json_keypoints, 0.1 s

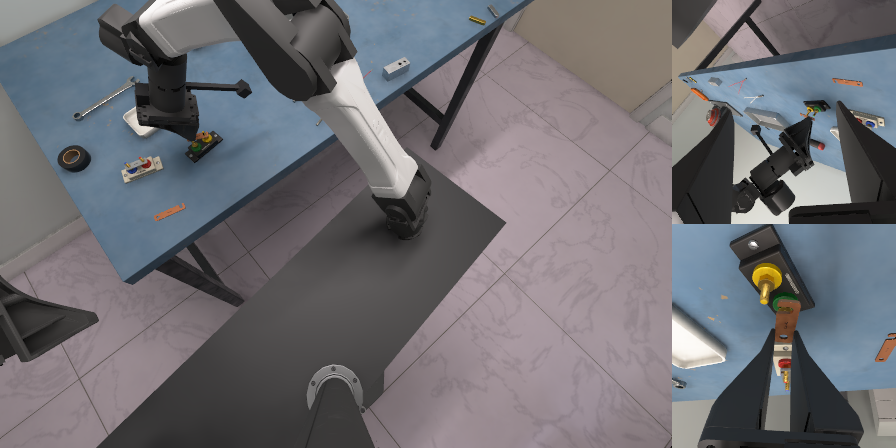R 505 -145 62, 21 35 -91, -87 50 -1, 13. L 255 157 211, 9 -71 -69, 57 61 -55, 75. Camera -4 -45 644, 25 -26 -93, -72 -69 0
{"right": {"points": [479.7, -187.9, 171.7, 519.2, -153.6, 62.5, 490.6, -137.2, 62.2]}, "left": {"points": [243.9, 242.7, 294.3, 282.3, 186.1, 184.8, 227.9, 128.2, 237.0]}}

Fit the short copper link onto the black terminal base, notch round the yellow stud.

{"right": {"points": [479.8, -187.8, 166.2, 513.7, -151.5, 56.3, 493.7, -140.1, 56.4]}, "left": {"points": [244.0, 242.6, 294.3, 282.4, 186.0, 184.8, 228.0, 128.1, 237.0]}}
